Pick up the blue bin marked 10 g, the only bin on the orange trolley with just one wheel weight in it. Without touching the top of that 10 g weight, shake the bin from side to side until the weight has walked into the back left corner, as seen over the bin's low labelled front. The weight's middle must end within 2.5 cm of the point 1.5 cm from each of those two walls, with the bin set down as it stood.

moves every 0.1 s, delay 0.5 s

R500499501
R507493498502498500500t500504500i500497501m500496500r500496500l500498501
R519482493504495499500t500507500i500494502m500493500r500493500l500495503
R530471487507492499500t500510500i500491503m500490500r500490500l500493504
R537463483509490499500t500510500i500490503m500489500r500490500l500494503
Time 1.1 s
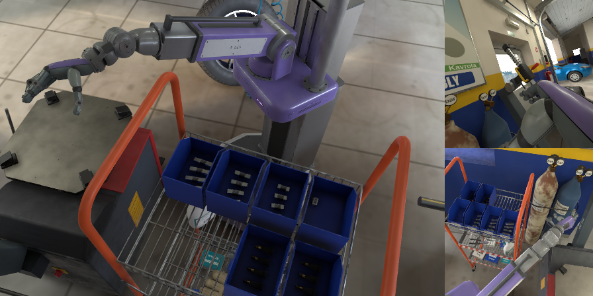C556 R399673397480541411406466506093t515490622i521603619m504605623r487605619l472601598e453675455

R540459481509488499500t500511500i500489502m500489500r500489500l501493503
R542458480508488498500t500511500i500489501m500489500r500489500l501492503
R544459480508487499500t500510500i500489501m500489500r500489500l500491503
R545461481508487499500t500507500i500489500m500489500r500489500l500490503
R547465480507487499500t500506500i500489500m500489500r500489500l500490502
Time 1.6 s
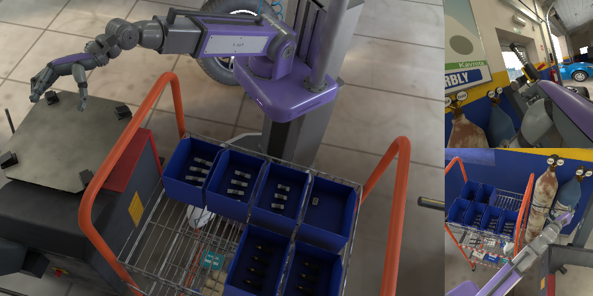C556 R409664392488548413406467494080t515500622i521594622m504595623r488595620l472595602e457663452

R549469479506487499500t500505500i500491500m500489500r500489500l500491502
R552477479506487499500t500506500m500495500r500494500l500491501
R555483478505486499500t500507500i500495500m500495500r500495500l500493501
R556491478505486499500t500508500
R556497477504486499500t500498500m500499500
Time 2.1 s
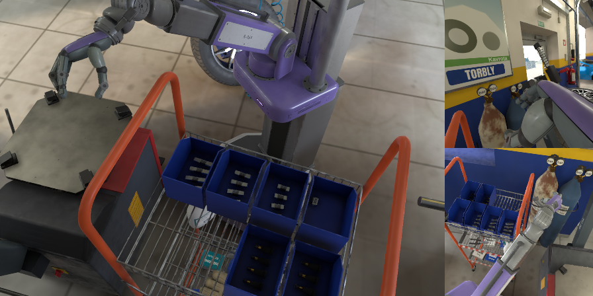C556 R431646382506560420409471471049t515514622i521577623m504578623r488578620l472581607e466641446

R556504477504486499500t501509498i500493499m500496499
R555510477503486499500t500502500i500499500m500499500l500501500
R554515478503487499500t500505499i500499500m500499500l501500500
R553519478503487499500t501511497i500496499m500497499
R552522479503487498500t500501500i500502500m500501500l500501500
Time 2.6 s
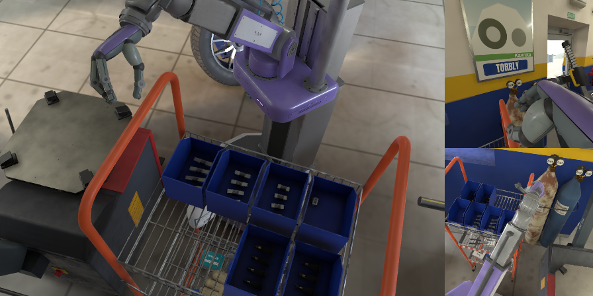C556 R457639371523567430417476450032t515522622i521569623m504570623r488570620l472571608e479631437

R551524480503487498500l499501500
R550526481504488498500t499495502
R550528481504488498500
R550529482504488498500
R549530482503488499500
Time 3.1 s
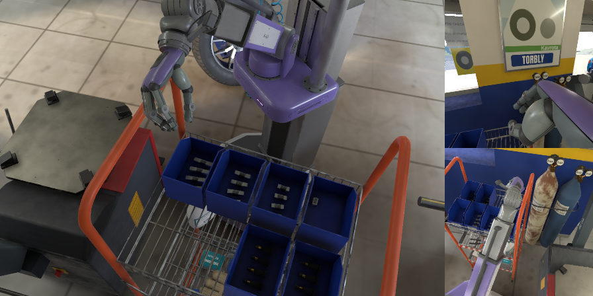C556 R484647360538571440429480432019t516532620i521564622m504567622r488569620l473572608e492635427

R550530482503489499500
R550530482504489499500
R551529482504489499500
R551529482504488499500
R550528482504489499500
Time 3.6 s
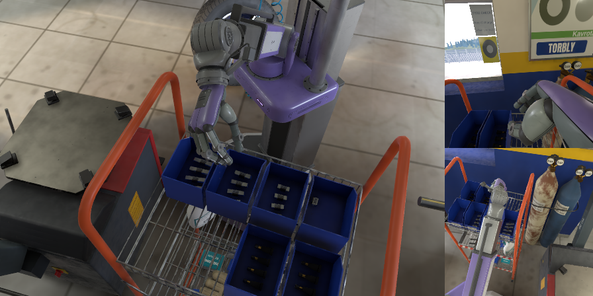C556 R509661350550573454444487418027t515526622i521569623m504569623r488569620l472572608e504645417

R550528482504489500500
R549527483504489500500
R547526484504489500500
R542523485504491500500
R535520488503493500500
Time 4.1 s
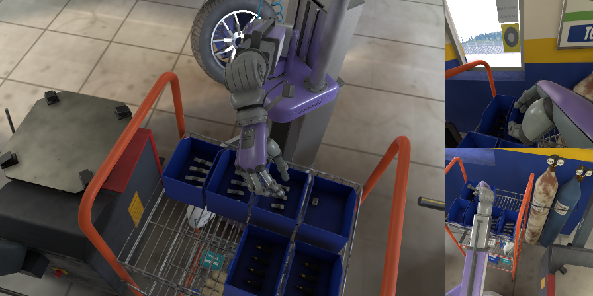C556 R535676341559575469460493408027t515526622i521569623m504569623r488569620l472572608e518655405

R523513492502495500500
R511506497
hold
hold
hold
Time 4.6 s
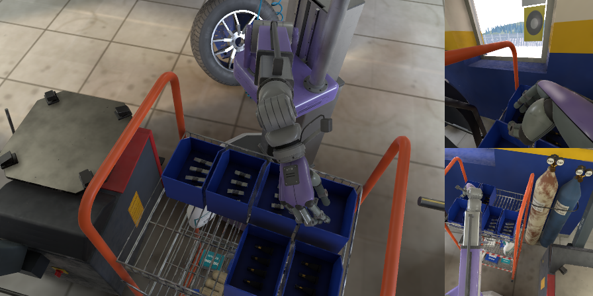C556 R557688334562577484476500403027t515526622i521569623m504569623r488569620l472572608e531663393

R500499501
hold
R500499502
R499498502
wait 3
R504515498
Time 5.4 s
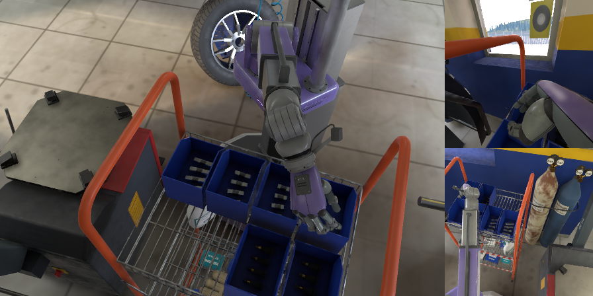C556 R560690333563577486478500402027t515526622i521569623m504569623r488569620l472572608e533664391

R507530495500499500500
R509538493
R508535494t500503500i500499500m500499500r500497500l501501500
R506528497t500503499l501498500
R503521499499500500500t501512496i500495499m500497499l500496500
R501514501t500501500i500498500m500498500l500499500
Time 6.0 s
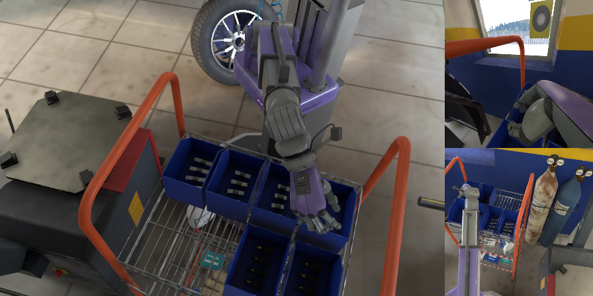C556 R561693332563577486478500402027t515526622i521569623m504569623r488569620l472572608e534668390

R500508501t500504499i500498500m500499500l500498500
R500503502t501510497i500495499m500497499
Rt500497501i500501500m500499500l500499500
R499499501t499495502i500501501r500497500l500501500
Rt499496503i500500501m500497501r500494500l500498500
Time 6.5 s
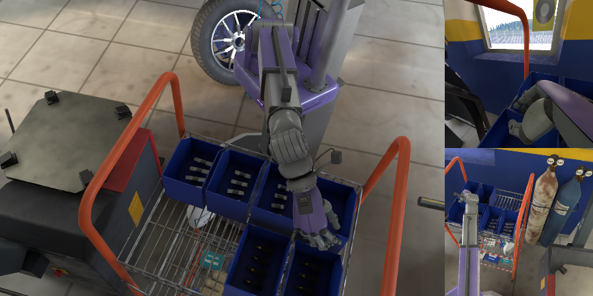C556 R564708330563577486479500402018t516533620i521566622m504567622r488567620l472570608e536680389

R499499501t499502501i500497500r500494500
Rt500504500i500494499m500496500r500494500
Rt500505500i500495499m500495500r500494500l500498500
Ri500495499m500495500r500494500l500495500
Rt500504500i500496499m500495500r500494500l500493500
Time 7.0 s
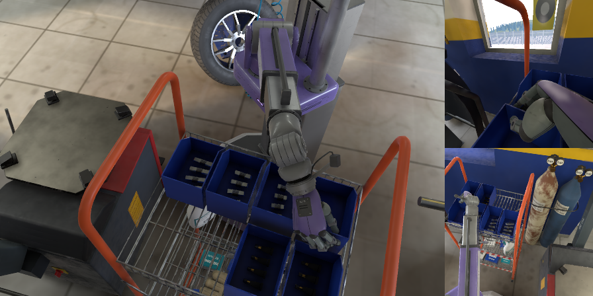C556 R564710330563577486479500402018t515532621i521565623m504565622r488565620l472569608e536681389

Rt500504500m500495500l500492500
Rt500504500i500496499m500495500l500493499
Rt500504500i500498500m500495500l500493499
Rt500506497i500501500m500499499
Rt502520490i499494498m500495497
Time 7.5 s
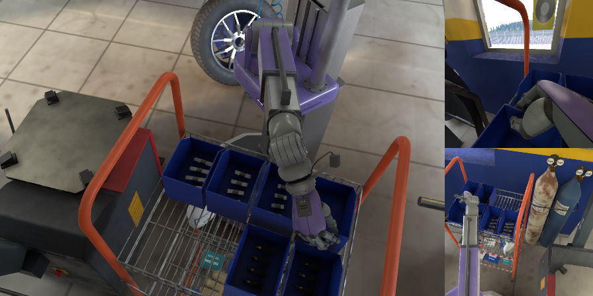C556 R564710330563577486479500402006t515538622i521558622m504558623r488555620l472564608e536681389

Rt504531482i499486495m501491495
Rt505532480i499482493m501489494r501496498
Rt505532481i499482493m501487494r501492497
Ri497481493l500499500
Rt504533480r501493497
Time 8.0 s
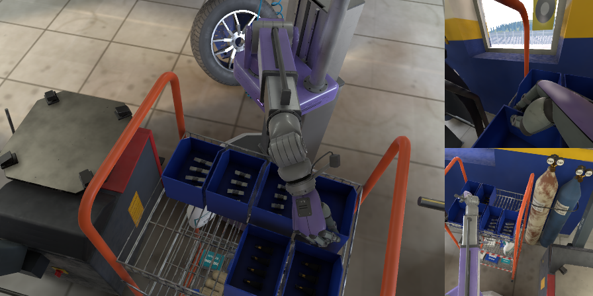C556 R564710330563577486479500402000t515541622i521557622m504555623r487553620l472554607e536681389

Rt503534479i494484493
hold
hold
R499495498501498500500
R497489496502497501500
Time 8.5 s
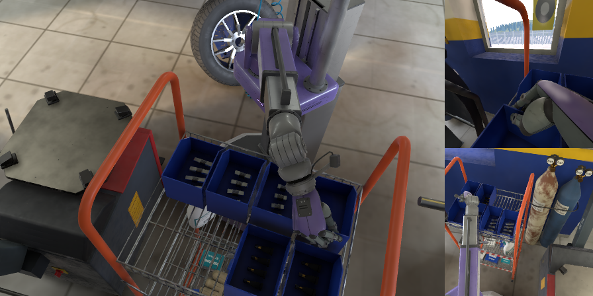C556 R564710330563577486479500402000t517542622i525554621m504553623r487551620l472553607e536681389

R497476495502497501500
R498463497502498500500i495482492r500495498
R499451499502498499500
R499444500503498499500
R499439501
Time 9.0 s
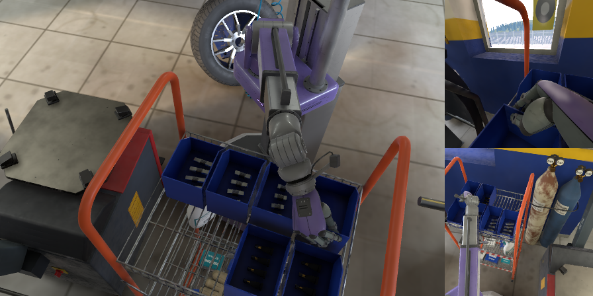C556 R564709329563577488480501402000t517542622i525555621m504553623r488551619l472553607e536679387

R499439502502499499500i500483493
R493447505503499499500
R486460507505499498500
R476478509505500499500
R469492510505500500500
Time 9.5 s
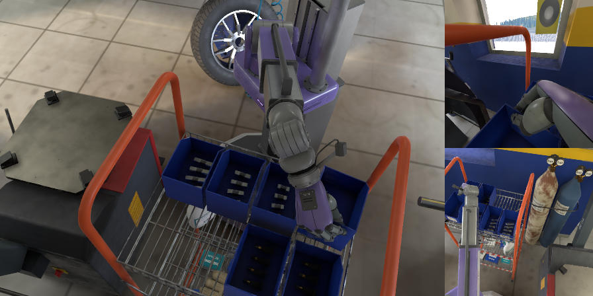C556 R563689328563577493484504401000t516542622i520555621m504553623r487549619l472553607e534658382

R465499511504500500500
R467500510504499500500
R478500507
hold
hold
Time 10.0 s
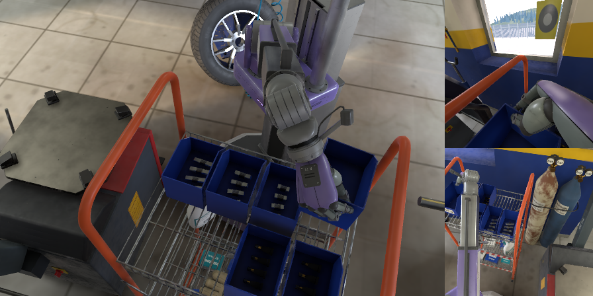C556 R557669330564577498484510402000t516542622i521555621m504553623r487549619l472553607e527642382

hold
hold
R484501504503498500500
R477503504506495499500
R504505491509494499500t503533479i498482492m501488493r501497499
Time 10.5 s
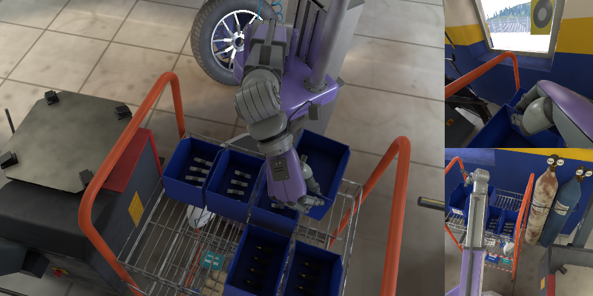C556 R546670333564577502485514402000t516542622i521555621m504553623r487549619l472553607e519642383

R538505480509494499500
R518504490506496499500
R476502508503498500500
R484500506
R524499492501500500500
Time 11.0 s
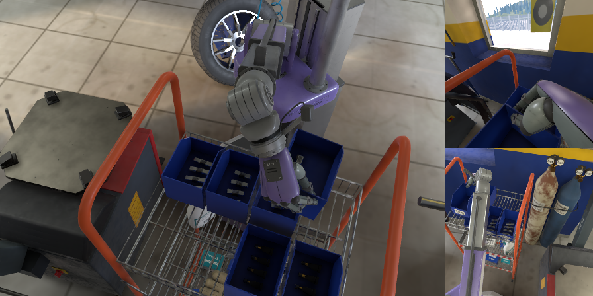C556 R541671334564576508489519402000t516542622i522555621m504553623r487549619l472553607e514642378

R515501495502499500500
R476500509
R484499506501500500500
R524499492501500500500
R516500495i495483492m503488493
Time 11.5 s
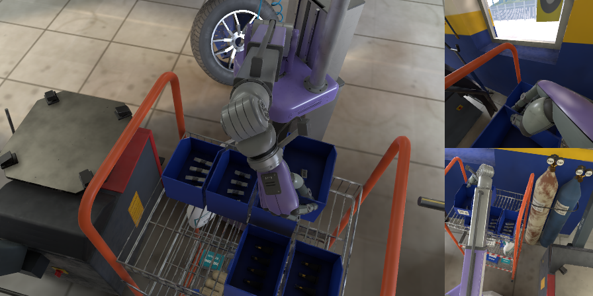C556 R545673331564575516494526404000t516541622i525553621m502552622r487550620l472553607e518642371

R476500510502500501500
R485499507t502535478m501489494
R523499492i497483493m497493497
R515500495i498484493m498491496
R476499509501500500500m502488494
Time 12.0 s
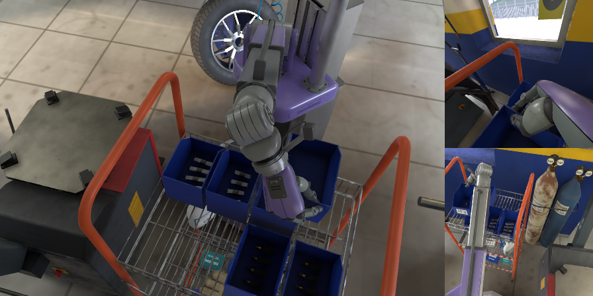C556 R550673329564574519495529404000t516541622i525553621m502552622r487550620l472553607e520642369

R485498507
R527499492501500500500i503486495
R535500489
R505500499501500501500
R485498507i501483493m503488493r500499499
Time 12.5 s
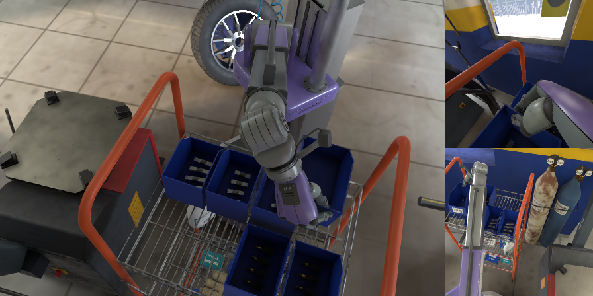C556 R548674329563575520494530405000t514541622i517554621m504553623r487550619l472553607e516642370

R489498505
hold
Ri503484494
hold
R507497502496499500500
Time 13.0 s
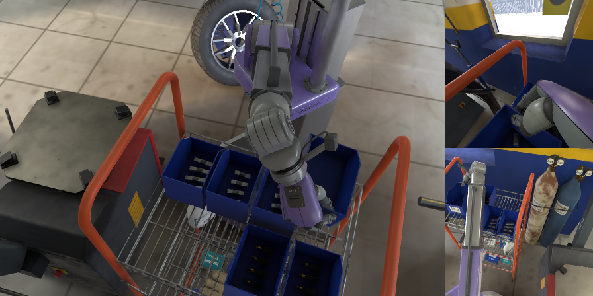C556 R550674328563575521494531405000t514541622i520555621m502552622r488549619l472553607e519641368

R519493502489497498500
R529492502483496497500
R532496502483497496500
R528506501487498497500
R521518499492499497500
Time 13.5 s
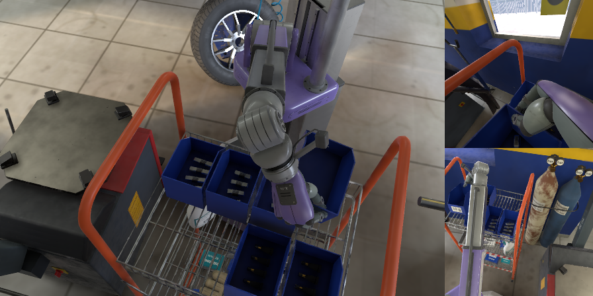C556 R549674329563575521494531405000t514542622i519555621m502552622r487549619l472553607e520642369

R513531499496500498500
R506543500
R501549501
R499551501
R499547501i501483493m503487493r501500500
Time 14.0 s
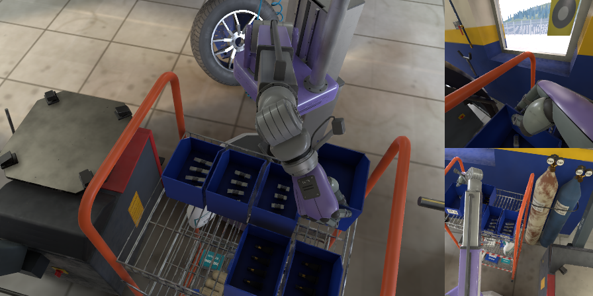C556 R562674328565575506500509400000t514542622i519555621m502552622r487549619l472553607e529649376

R499541502
R499532502m502488494
R499524502m499491495r500498499
R500516501t502535478m498492496
hold
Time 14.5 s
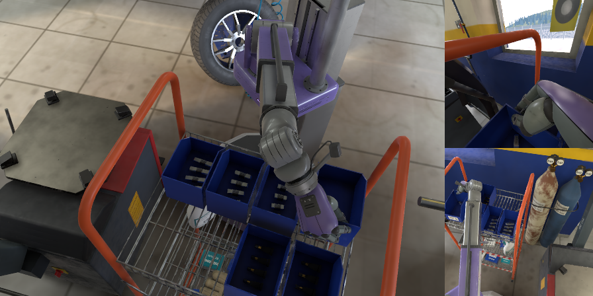C556 R564696327567574505500506400000t514542622i519555621m502552622r487549619l472553607e530670377

Rt502534479m499490495r500499500
hold
hold
R499499501499500500500t500519491i499491497m500494497r500499500
Rt501500500i500499500m501500500r500500499
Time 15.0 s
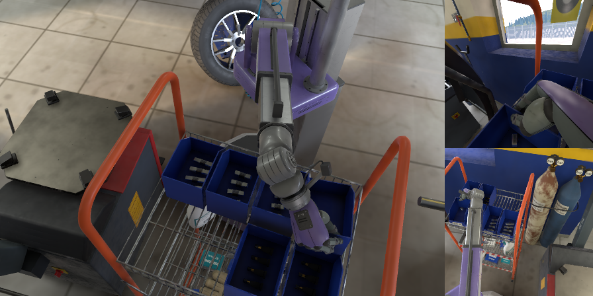C556 R564709328567574505500506400000t516542622i521555621m506553623r488550619l472553607e530680378

Rt500499500i500501500m501501500r500501500l500501500
hold
Rt500500499i500501500m500501500r500502500l500502500
Ri500501500m500502500r500502500l500502500
Rt500496499i500505501m500506500r500505500l500505501
Rt499491499i500509501m500509500r500513501l498511501
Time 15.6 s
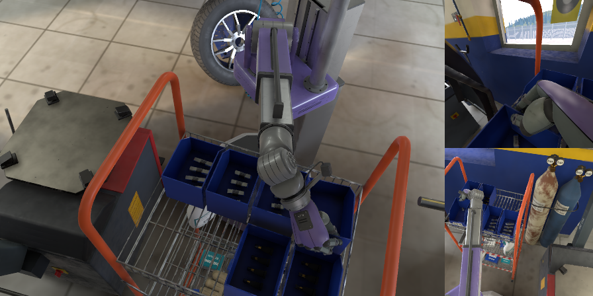C556 R564710328566575504500506400000t516540622i521555621m505553623r488550619l472553607e530680378

Rt499490500i500510501m499509500r500510500l500512501
Rt499493500i500506500m499506500r500508500l500508500
Rt500498500i500501500r500504500l501505500
hold
R500494502t500497500i500502500m500504500r500505500l501504500
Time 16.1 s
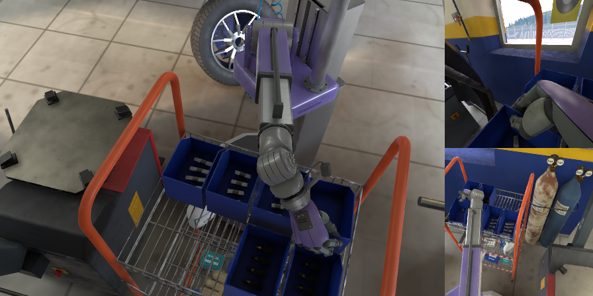C556 R564710328566575504500506400010t516535621i521561622m505560623r487557619l472559608e530680378

R500483502r500504500
R498469502t500496501i500504500m500504500r500504500l500504500
R495455502t500494500i500506500m500506500r500506500l500506499
R491447507t500496500i500504500m500504500r500504500l500504500
R487445515t500494500i500506500m500505500r500506500l500506499
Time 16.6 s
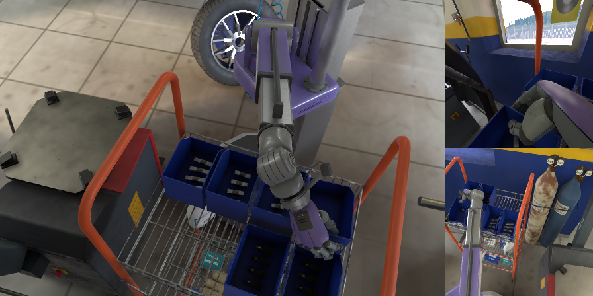C556 R564709328566575504500506400022t515529621i521566623m504566623r487567620l472569608e530679378

R483451523t500498500i500502500m500502500r500502500l500502500
R480460528t500495500i500505500m500504500r500504500l500504499
R483473524t500493500i500507500m500507500r500506500l500506499
R491487514t500491500i500508500m500508500r500508500l500508498
hold
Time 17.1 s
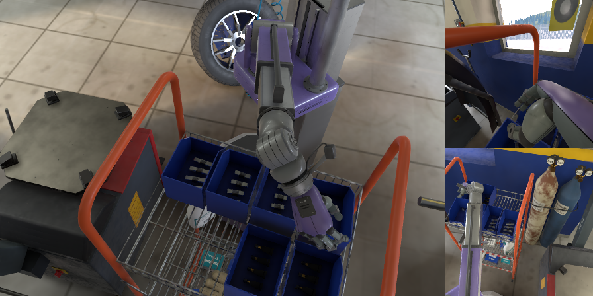C556 R562691329566575504500506400035t515523622i521573623m504573623r487573620l473575608e529666378

hold
hold
R500499502
hold
hold
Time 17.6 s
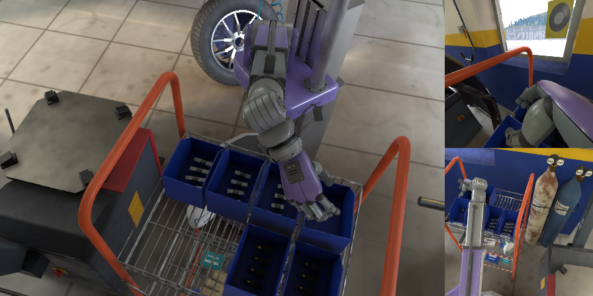C556 R555678338566575504500505400055t515513622i521582623m504582623r487583620l473584606e523652387

hold
hold
hold
hold
hold
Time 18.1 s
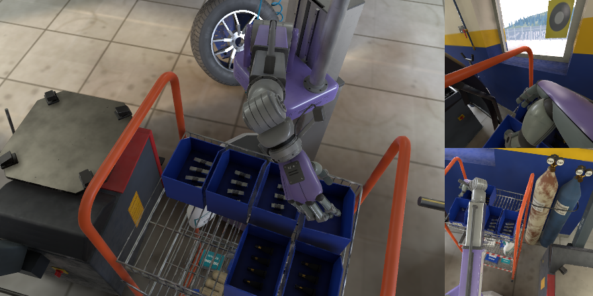C556 R556678338566575504500506400057t515511622i521583623m504583623r487584620l473585605e523653387

hold
hold
hold
